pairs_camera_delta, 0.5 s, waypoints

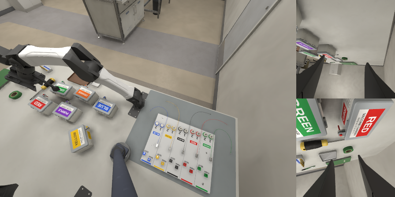R -630 -65 582, -68 36 63, -11 81 -58, 45. L -479 319 328, -44 -13 89, -79 52 -32, 75. Camera 627, 0 -48 -88

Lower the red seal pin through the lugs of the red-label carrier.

done
